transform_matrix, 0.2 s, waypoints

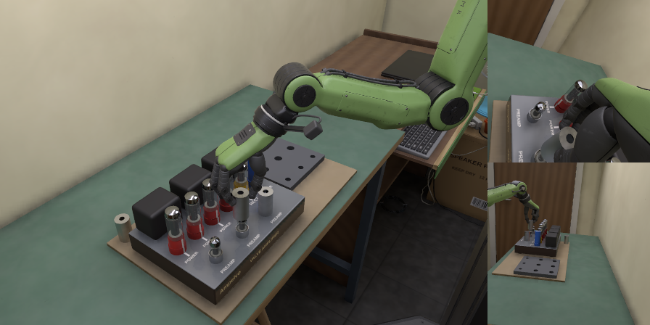R 523 -136 166, 0 0 -100, 100 6 0, 24, tips 15 26 124, 24 64 125, 6 65 125, -10 43 56. Base. Camera 635 435 653, -17 -80 -58, -98 21 -1
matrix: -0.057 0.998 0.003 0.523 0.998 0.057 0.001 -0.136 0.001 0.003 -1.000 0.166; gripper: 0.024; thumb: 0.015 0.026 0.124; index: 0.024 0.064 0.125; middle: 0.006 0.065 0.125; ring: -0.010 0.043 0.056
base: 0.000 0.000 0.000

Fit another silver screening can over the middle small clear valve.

matrix: -0.063 0.998 0.010 0.522 0.998 0.063 -0.005 -0.137 -0.006 0.010 -1.000 0.149; gripper: 0.009; thumb: 0.016 0.042 0.120; index: 0.023 0.058 0.123; middle: 0.006 0.058 0.122; ring: -0.010 0.042 0.056
